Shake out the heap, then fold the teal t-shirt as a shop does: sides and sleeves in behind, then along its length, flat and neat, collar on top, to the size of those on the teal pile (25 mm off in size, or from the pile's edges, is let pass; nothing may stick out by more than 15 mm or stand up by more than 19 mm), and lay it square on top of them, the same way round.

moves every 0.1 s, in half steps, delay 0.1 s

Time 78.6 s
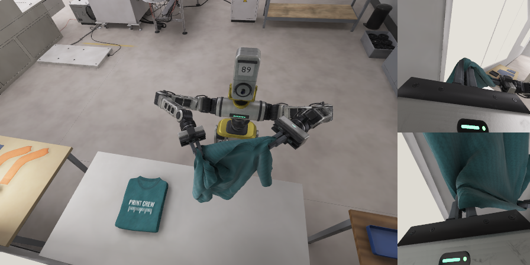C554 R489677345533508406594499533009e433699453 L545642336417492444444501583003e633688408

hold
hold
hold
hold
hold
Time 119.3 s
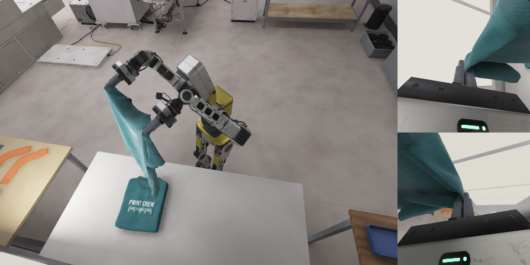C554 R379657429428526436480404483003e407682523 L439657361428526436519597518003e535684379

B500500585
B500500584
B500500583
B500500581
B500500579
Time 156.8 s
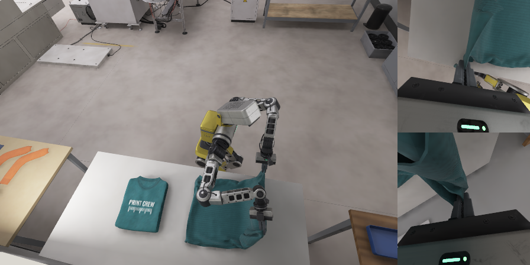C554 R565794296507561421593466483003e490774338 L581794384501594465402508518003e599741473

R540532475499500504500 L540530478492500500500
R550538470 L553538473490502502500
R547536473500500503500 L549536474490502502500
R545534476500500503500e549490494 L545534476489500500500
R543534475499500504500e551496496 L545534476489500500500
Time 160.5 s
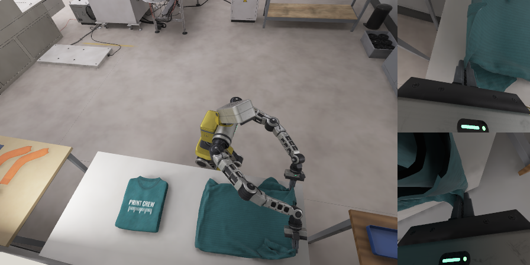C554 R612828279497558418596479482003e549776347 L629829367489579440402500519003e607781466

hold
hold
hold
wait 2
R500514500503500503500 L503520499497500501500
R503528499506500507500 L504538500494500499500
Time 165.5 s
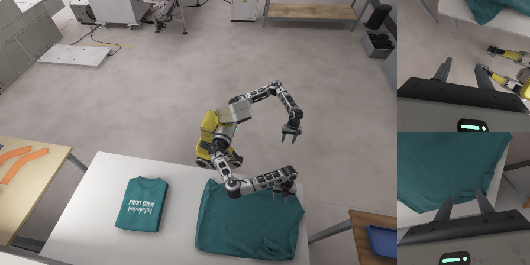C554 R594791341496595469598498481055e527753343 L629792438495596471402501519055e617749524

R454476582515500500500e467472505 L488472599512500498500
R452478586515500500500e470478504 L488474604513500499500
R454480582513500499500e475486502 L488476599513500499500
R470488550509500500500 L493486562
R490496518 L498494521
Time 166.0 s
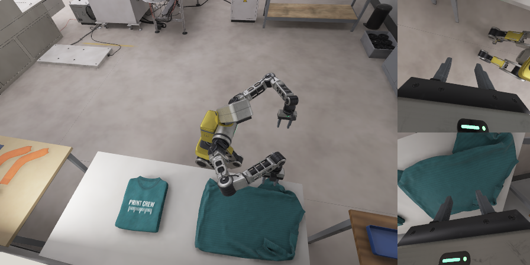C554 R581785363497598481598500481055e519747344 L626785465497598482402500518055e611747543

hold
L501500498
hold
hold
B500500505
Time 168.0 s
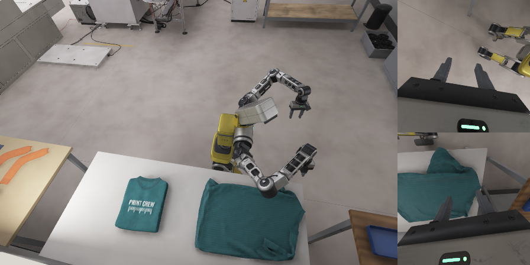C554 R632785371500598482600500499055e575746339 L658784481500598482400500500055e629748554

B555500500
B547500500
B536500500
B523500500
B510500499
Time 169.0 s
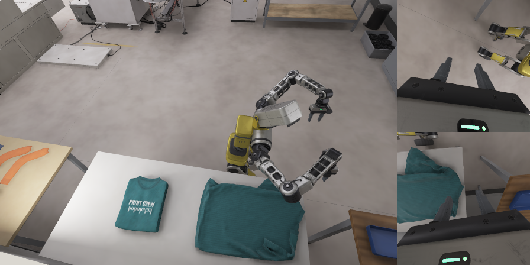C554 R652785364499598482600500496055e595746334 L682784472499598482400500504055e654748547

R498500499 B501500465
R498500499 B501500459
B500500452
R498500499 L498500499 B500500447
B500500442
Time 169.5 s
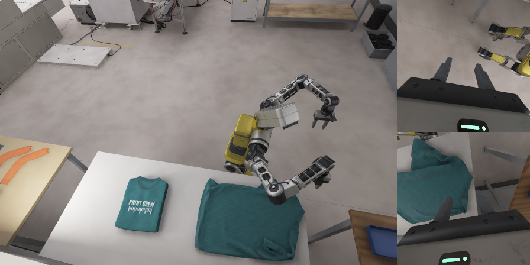C554 R634785352496598483598500479055e572747333 L683784454496598483402500521055e669748531

B500500437
R500500500500502500500 B500500432
B500500428
R498500500 L500500498 B500500425
B500500422
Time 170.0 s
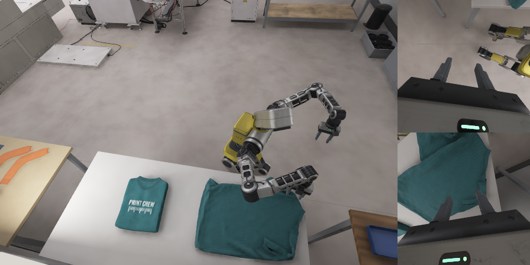C554 R609785341492598484590500456055e547747336 L679784429492598484410500543055e683748511

B500500420
B500500418
B500500416
L500500500500502500500 B500500415
B500500415
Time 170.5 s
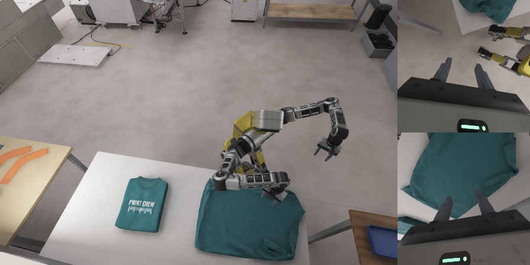C554 R572785336488598487572500431055e512747350 L666784398488598488427500569055e694748475

B500500416
B500500417
B500500418
B500500420
B500500422
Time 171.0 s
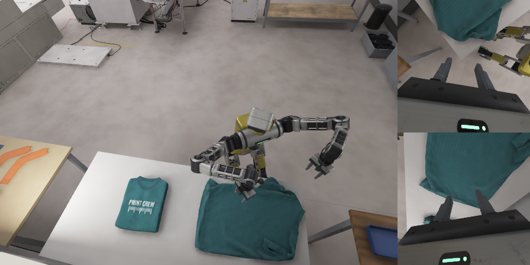C554 R535785343484598492547500412055e482747375 L644784373485598492453500588055e695748437

B500500425
B500500429
B500500433
B500500437
L501500501 B500500442
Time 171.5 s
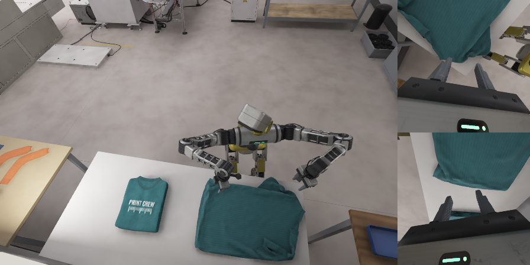C554 R507785358483598496522500402055e464747403 L619784357483598497478500598055e685748405

R501500499 B500500448
B500500453
B500500459
B500500465
L500500500500498500500 B500500471
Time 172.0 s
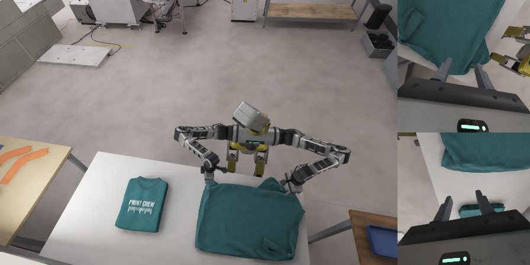C554 R490785372482598499504500400055e456747426 L601784351483598500496500600055e673748385

B500500478
B500500485
R503500499500498500500 L503500499 B500500492
hold
R501500498
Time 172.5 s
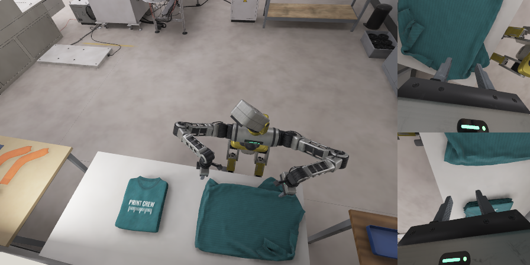C554 R485785377482598500498500400055e454747435 L594784350483598501502500600055e668748378

hold
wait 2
R500498500 L500498500
R500490500e500490500 L500490500e500490500
R500476500e500476500 L500476500e500476500
R500464500e500464500 L500464500e500464500
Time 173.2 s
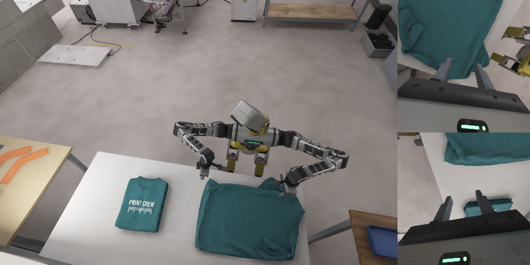C554 R486784377482598500498500400055e454746434 L595784350483598501501500600055e668747378

R500454500e500458500 L500454500e500458500
R500446500e503454499 L500446500e497454501
R500454500e500458500 L500454500e499458502
R500460500e500460500 L500460500e500460500
R500462500e500460500 L500462500e500460500
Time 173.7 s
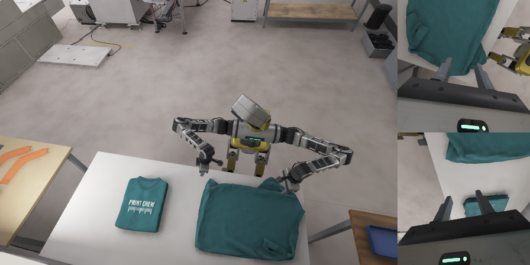C554 R486772377482598500498500400055e454735434 L594771350483598501502500600055e668736378

R500460500e500460500 L500460500e500460500
R500462500e500460500 L500462500e500460500
R500462500e500460500 L500462500e500460500
R500460500e500460500 L500460500e500460500
R500460500e500460500 L500460500e500460500
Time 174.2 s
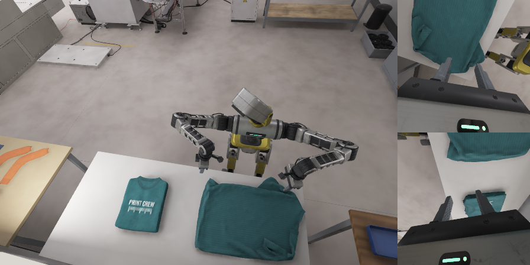C554 R486761377482598500498500400055e454724434 L594761350483598501502500600055e668725378

R500458500e500460500 L500460500e500460500
R500460500e500460500 L500460500e500460500
R500460500e500460500 L500460500e500460500
R500462500e500462500 L500462500e500462500
R500468500e498464499 L500466500e501464498
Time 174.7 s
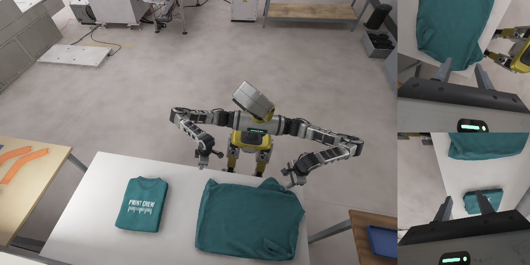C554 R486749377482598500498500400055e454711434 L594749350483598501502500600055e668712378

R500476500e497468501 L500476500e503468499
Re497480501 L500490500e503482499
hold
hold
hold
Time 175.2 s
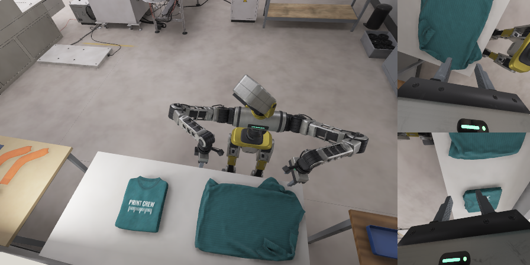C554 R486745377482598500498500400055e454707434 L595745350483598501502500600055e668708378

hold
R500498500 L500498500
E513503
E541511
E575520
E606528
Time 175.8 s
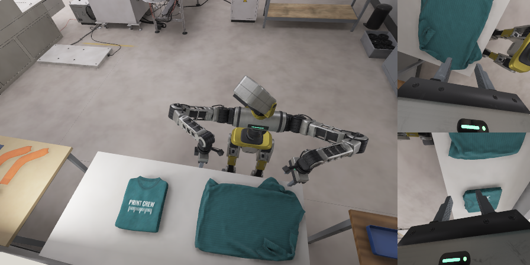C554 R486745377482598500498500400055e454707434 L594744350483598501502500600055e668708378

E622532
E622533
E605528
E572519
hold
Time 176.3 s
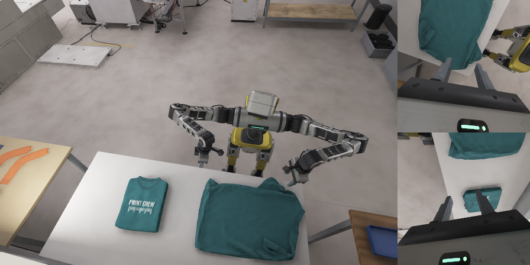C554 R486745377482598500498500400055e454707434 L595744350483598501502500600055e668708378

hold
hold
hold
hold
hold
R500504500500500500492 L500504502500500500492
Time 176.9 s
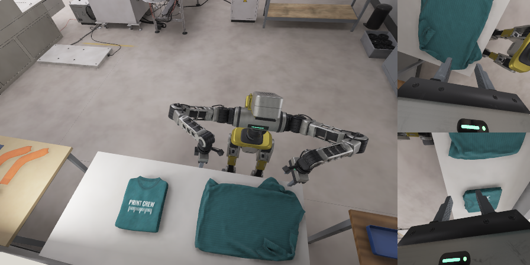C554 R486745377482598500498500400055e454707434 L594744350483598501502500600055e668708378

R505530503500506498500 L505530513500502498500
R510560508499510496500 L507560523499502496500
R510574510499512496500 L508574529499502496500
R510574508499512496500 L508574529499502496500
R510574508499512496500 L510574529501502496500
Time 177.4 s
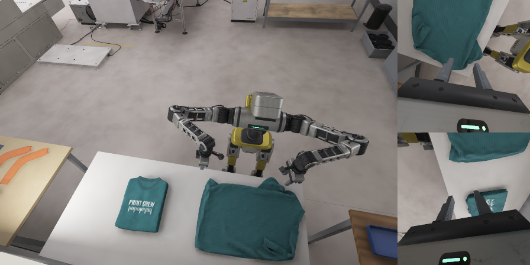C554 R487758379485599501491500400047e452711435 L596757355485599500503500600047e671712378

R510574508499512496500e491522504 L510574529501504496500e513520503
R510572508497514495500e493520506 L510572529499504496500
R510572510497514495500 L509572531499502496500
R510574510499512496500 L509574531499502496500
R510574508499512496500 L510574529499504496500
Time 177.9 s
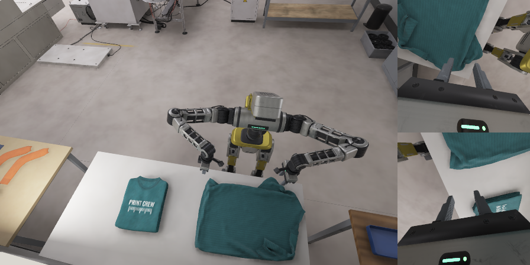C554 R490778381489599501479499402047e449718435 L598777363489599500506500600047e674718378

R512572508499512496500 L510574529501504496500
R510572510499512496500 L508572529501502496500
R510572508499512494500 L508572529499502496500e496522491
R510574508497512495500 L510574529499504496500e496520491
R510574508497512497500 L510574529499504496500
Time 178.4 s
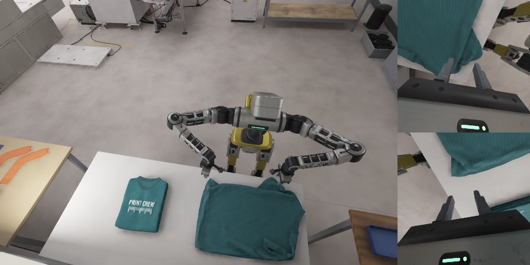C554 R493798383493600502468499405047e448725433 L601797371493600500509500600047e675725376

R510572510499512496500 L508574529499502496500
R512572508499512496500e501536485 L509572531499502496500
R510574508499512496500e501536485 L511572530499502496500
R510572508497512495500e503536487 L510572529499504496500
R510572508497512495500e500542492 L508574529499504496500
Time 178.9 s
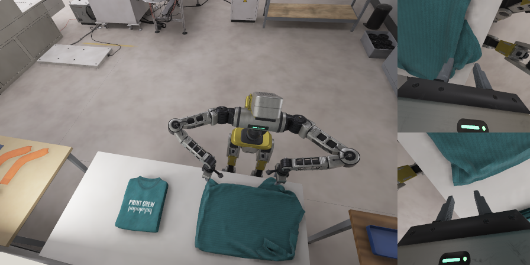C554 R496818386497600501457500410047e448733430 L603818379497600500511500599047e672734373

R510574508499512496500 L508574529501502496500
R510568508499512496500 L508568527501502496500
R505540505 L506542517
R500514502
R500500500
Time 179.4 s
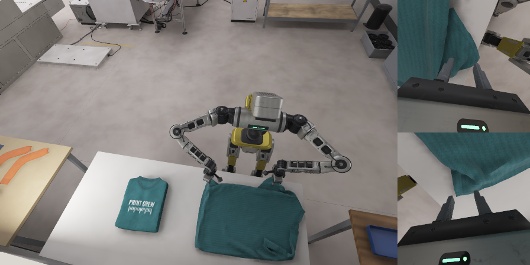C554 R498833387500600500449500414047e449742426 L605833385500600500514499599047e667745370

hold
hold
hold
R501516504500502500504 L502516500e505518505
R503532505 L502532498e506532507
R504538507 L502538498e504538509
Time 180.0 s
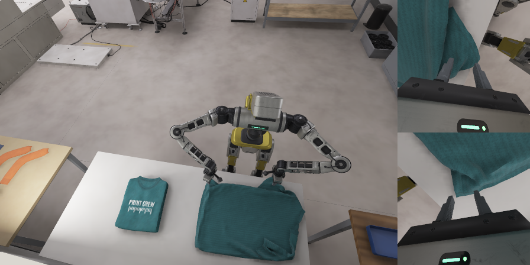C554 R498836388500600500449500414051e449742426 L605836385500600501513499599047e668746370

R504534507 L502534498498500500500
R503530505 L502530500
R503524503 L502526500
R501520504 L500522500
R500518502e499520506 L500516498
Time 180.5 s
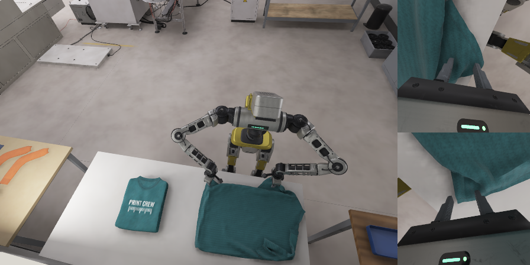C554 R499844389500600500449500414051e451747424 L606844384500600500513500599047e667754371

R500514502 L500514500
R500512500 L500512500
R500508498 L500508500
R500506500 L500508500
hold
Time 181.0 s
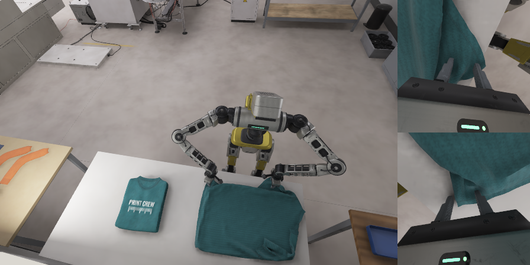C554 R499846390500600500449500414050e451750424 L606846384500600500514500599046e667755371

hold
hold
R500506500500500498493 L500508500498500500490
L500508500498500500490
L502508498500500500503
hold
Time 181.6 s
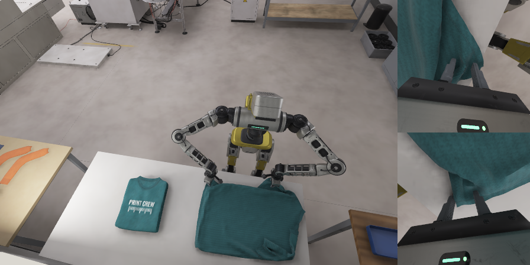C554 R499846389500600499449499414044e451750424 L605846385500600500514500599037e667756371

hold
hold
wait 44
R501506504502500500490 L502508500498498500490
R501506504502500500490 L502508500498498500490
R501506504502500500490 L502508498500500498503
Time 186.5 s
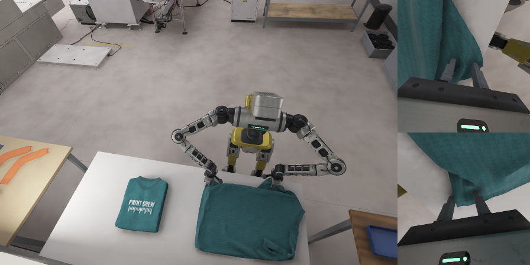C554 R499846389500600498449499414044e451750424 L605846384499600500514500599030e667756372

L502508498500500498500
hold
R501506504504500499493 L502508500498500500490
L502508500498500500490
L502508500500500500490
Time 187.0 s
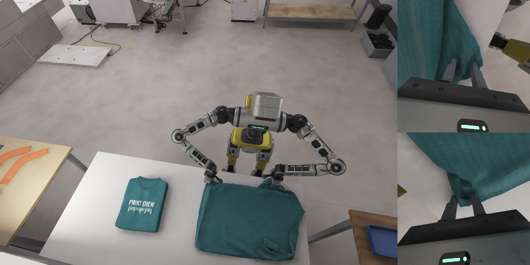C554 R499846389500600499448499414027e451750424 L605846384500600500514500599033e667756371

L502508498500500498503
R500506502502500500492 L502508498500498498495
hold
hold
L502508498498500500500
